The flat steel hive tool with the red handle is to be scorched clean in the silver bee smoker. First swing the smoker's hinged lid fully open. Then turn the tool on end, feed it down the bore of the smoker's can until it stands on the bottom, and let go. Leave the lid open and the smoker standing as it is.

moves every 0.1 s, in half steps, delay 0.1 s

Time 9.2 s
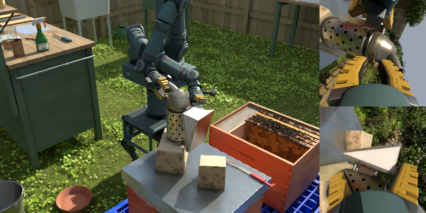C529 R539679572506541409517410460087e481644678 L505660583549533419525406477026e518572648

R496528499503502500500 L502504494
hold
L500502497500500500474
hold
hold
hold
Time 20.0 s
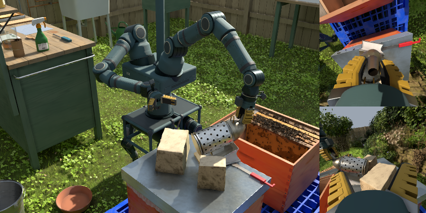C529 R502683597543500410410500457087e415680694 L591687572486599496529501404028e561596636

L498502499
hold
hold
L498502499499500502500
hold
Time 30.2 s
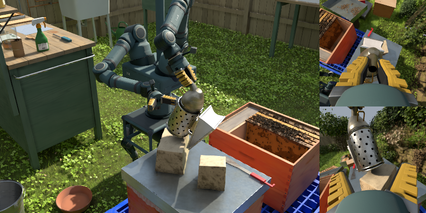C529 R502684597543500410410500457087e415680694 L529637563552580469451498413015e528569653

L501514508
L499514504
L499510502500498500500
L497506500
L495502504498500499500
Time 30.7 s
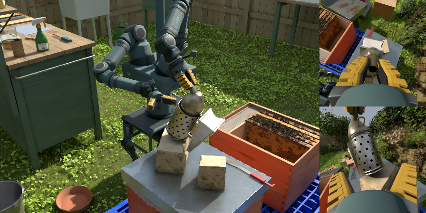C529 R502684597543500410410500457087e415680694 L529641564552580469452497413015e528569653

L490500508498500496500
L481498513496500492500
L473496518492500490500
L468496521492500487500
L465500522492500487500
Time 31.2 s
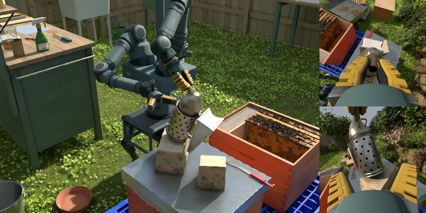C529 R502684597543500410410500457087e415680694 L525642567557574465451496413015e526568654

L465500522490500486500
L466500520492500487500
L475500514495500489500
L483500510497500493500
L493500507
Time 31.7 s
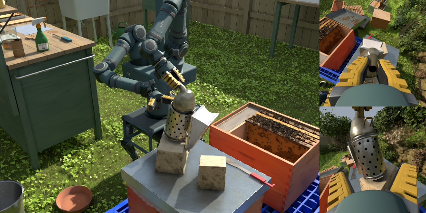C529 R502684597543500410410500457087e415680694 L516643571565564460451496413015e522568654

hold
hold
hold
L494500505498500496500
L486502510496500495500
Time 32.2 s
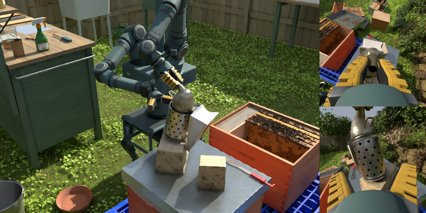C529 R502683597543500410410500457087e415680694 L516643572566563460451496413015e521568654

L477504516494500491500
L473506518494500488500
L469508520492500487500
L469510520492500487500
L473510518494500488500
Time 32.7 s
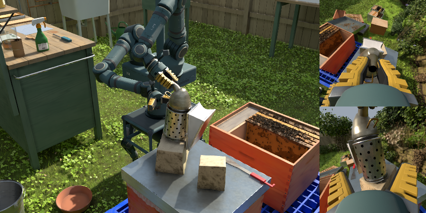C529 R502683597543500410410500457087e415680694 L509645576572554456450495413015e515569652

L475510514495500489500
L479508512496500492500
L484506508496500492500
L491504506
L495504504500500497500
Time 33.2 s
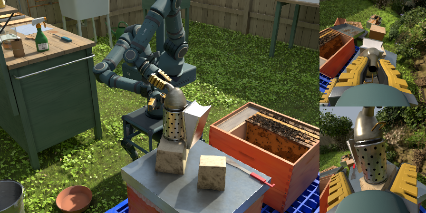C529 R502683597543500410410500457087e415680694 L503647580576545453450495414015e510571651

hold
hold
hold
R506500487e508488489
R514500473500498500500e518474478
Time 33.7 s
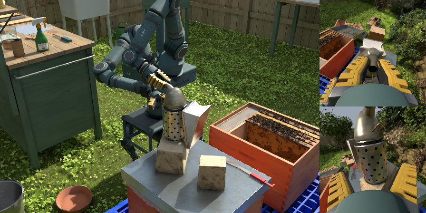C529 R502683597543500410410500457087e416680693 L503647580577544453450495414015e510571651

R519500462500496500500e527468472 L499502502
R521502456500496500500e535470471
R522502452e541472470
R522500452500498500500e544476472
R521500456e542476475
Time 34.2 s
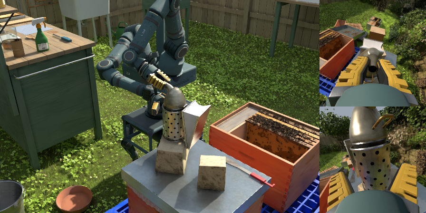C529 R508684584546500411411500454087e426672685 L503647580576544453450495414015e510571651

R517500465e535478481
R513500475e528482485
R510498482e521490491
R506500492e511494495
Re501494498
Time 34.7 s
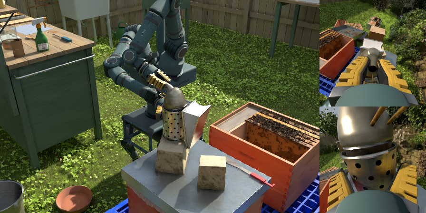C529 R512684577546500411411500454087e433668682 L503647580576544453450495414015e510571651

hold
R500500500500500500483
hold
hold
hold
hold
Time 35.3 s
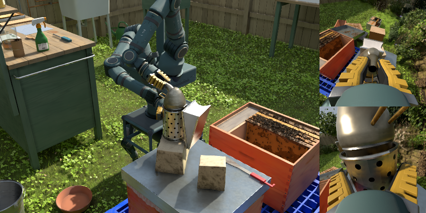C529 R512684578545500411411500455081e433668682 L503647580576544453450495414015e510571651

hold
hold
hold
L499500502502500501500
L500496500502500504500
L500492500504500505500
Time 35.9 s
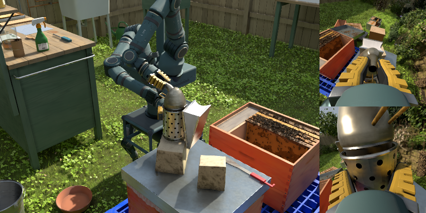C529 R512684578545500411411500455080e433668682 L503647580576545453450495414015e510571651

R501498496500498500500 L502490501504500505500
L503488500504500505500
L503488500504500505500
R501500498 L502488501504502505500
L499490502502502504500
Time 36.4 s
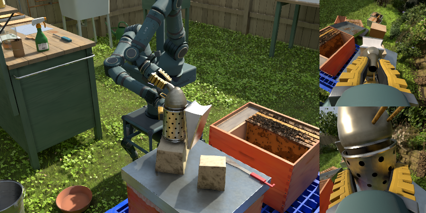C529 R512684577546500411411500454074e433668682 L504646579574550455450495413015e513570652

R501500498501500498496
hold
R502500501
hold
hold
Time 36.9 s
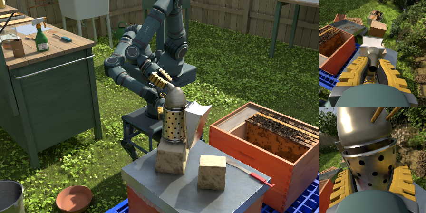C529 R511684578545500411411500455074e433667682 L504645579573552455450496414015e514570652

hold
R503500500500498500513 L499496502
L498498499
L498498499
hold
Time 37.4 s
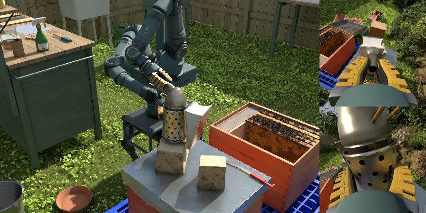C529 R512684577546500411411500454086e433668682 L504646579573551455450496414015e513570652

R497500508
R491498516e483490503 L497498498500498500500
R484496526e469474505 L493500495502498497500
R481492531 L489500495503500495500
R479488534 L489500495502500497500
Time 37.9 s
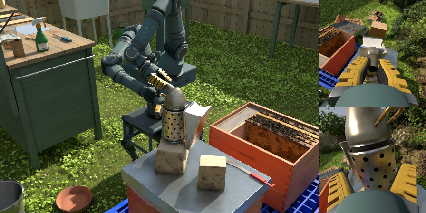C529 R508683583546500411411500454087e427664683 L503646578574551456450499413015e512571651

R478480536497500498460 L489500495502500497500
R477474533495502497460 L492500494502500497500
R479468527494502498460 L493500495502500497500
R482462522494500498460 L495500497
R486458517493500495460 L496498499501500498500
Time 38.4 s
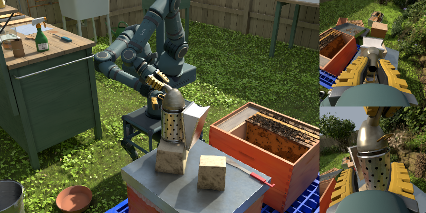C529 R503675591545495411411500455049e417661687 L501647576576550457450502414015e509573649

R489458512493500495460 L497498500
R493460507494500498460
R493466503496502499470
R496476502497502498500
R502486501
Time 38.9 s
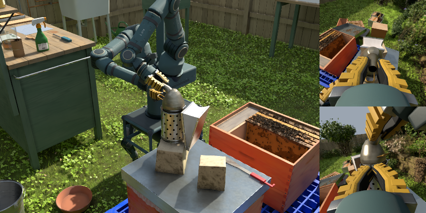C529 R501665593544490411410500456000e414657688 L501647576576550458450503414015e509573649

hold
hold
hold
L500500500500500500521
hold
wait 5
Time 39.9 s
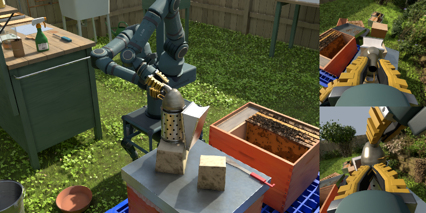C529 R501665592544490411410500456000e414657688 L501647576576550458450503414018e509573649

hold
L501502498496500495500
L503504495489500488500
L505508496487498481500
L506508495483498479500
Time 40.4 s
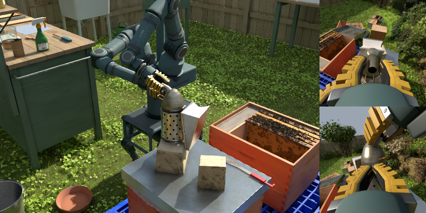C529 R501665592544490411410500456000e414657688 L502647576580540455451501413030e506574647

L505506496487500484500
L501502498496500492500
hold
hold
R501500496 L499500502
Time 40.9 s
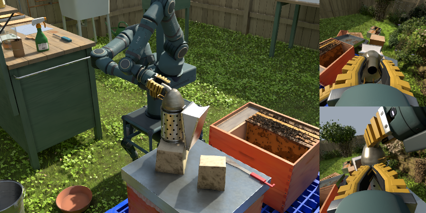C529 R501665592544490411410500456000e414657688 L502648575583532454451500413030e502576646

R505502489500502500500 L497500505500500500469
R511504484500504500500
R514504480500504500500
R512502479500504500500e524494487
R511500481500504500500
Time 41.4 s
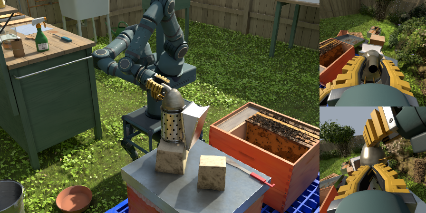C529 R504666588542490410409500458000e419657685 L502648576583531453451500413022e502576646

R508498486
R506500487500502500500
R502504490
R502506494
R502508497
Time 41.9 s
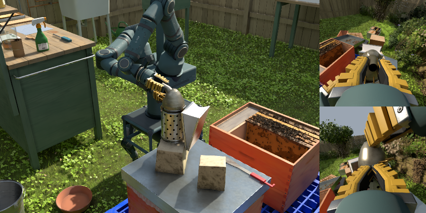C529 R505666585540489409408500460000e422658684 L501648576583531453451500413018e502576646

R501508498
R501508498
R500506500
R500504500
hold
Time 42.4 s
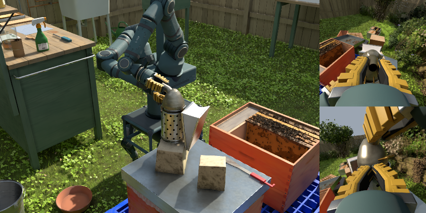C529 R505668585540489409408500460000e423659684 L501648576583531453451500413018e502576646

hold
hold
R500492500497500498500
R499486502492500497500
R499482502491500496500 L501504498
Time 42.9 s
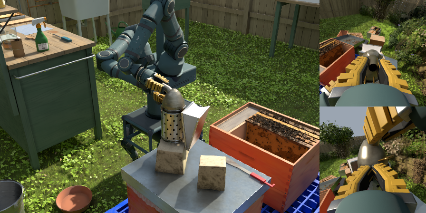C529 R505666585540485409408500460000e422660684 L501648576583531453451500413018e502576646

R500482500489500495500 L499504502
R502486497
R502492497
R501498498
R501506498
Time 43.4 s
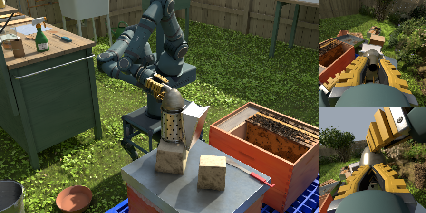C529 R505663585540481410408500460000e423662684 L501648576583531453451500413018e502576646

R501510498
R501508498
R500506500
R500506500
hold
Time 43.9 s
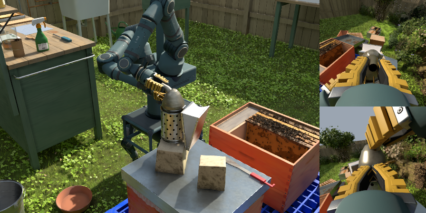C529 R505665585539481410408500460000e423664684 L501648576583531453451500413018e502576646

hold
hold
R501502498e501494498
R502506497e506490495
R502508497e506488495
R501508496e506490495
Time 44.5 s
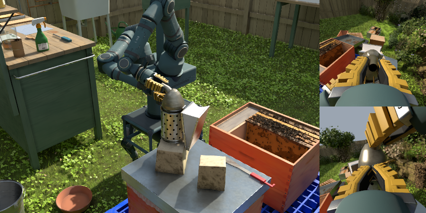C529 R506666584539481410408500460000e424662684 L501648576583531453451500413018e502576646

R500506497e501494498
R501508498e504502498
R501508498e503504500
R500510500
R500512500
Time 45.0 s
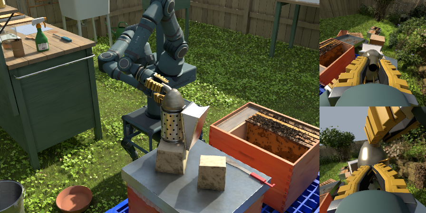C529 R506667584539480410408500460000e425662683 L501648576583531453451500413018e502576646

hold
R501514498
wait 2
R500514497503500500500 L501502498
R500516497 L501500498
R500518497 L501498498
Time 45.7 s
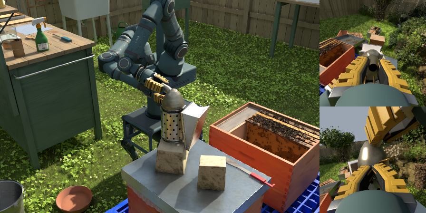C529 R506667584539480410408499460000e425662683 L501648576583531453451500413017e502576646

L501494498
L504492498
L504490498499500502500
L505490496500500503500
L508490496500500503500
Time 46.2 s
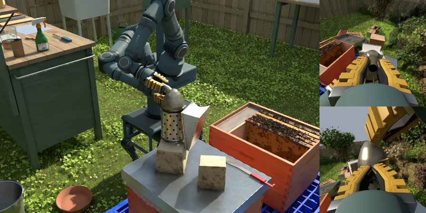C529 R506667584539479410408499460000e425662683 L501647576582534453450500413015e503575647

L508490496500498503500
L507492497500498503500
L504494498
hold
hold
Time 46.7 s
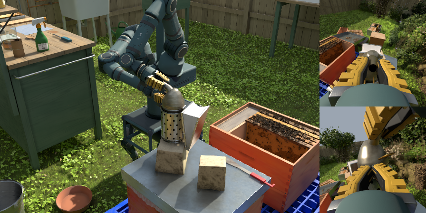C529 R506667584539479410408499460000e425662683 L502645576581536454451500413015e505574648

hold
L502496497500500500500
L505494496502500504500
L508492496503500507500
L508490496504500508500
L510488492506500509500
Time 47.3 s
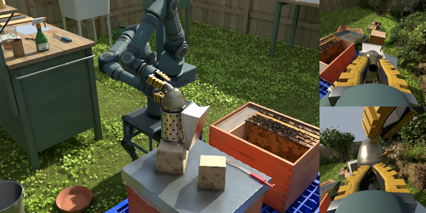C529 R506667584539479410408499460000e425662683 L503644575579542455451500413015e508573649

L513488492506500512500
L516486492507500515500
L517486490508500516500
R498518499 L517486490510500517500
L517488490510500517500
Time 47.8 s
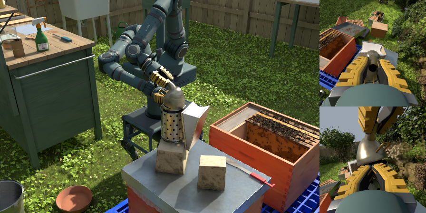C529 R506667584539479410408499460000e425662683 L507640573572557459451500413015e515570651

L517490490508500516500
L516492492506500512500
L513494492505500511500
L510496492503500507500
hold
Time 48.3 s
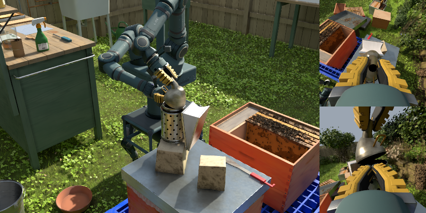C529 R506667584539479410408499460000e425662683 L511638571564567463450500413015e520569653

hold
hold
L508498496502500504500
L513494492506500509500
L520492489508500516500
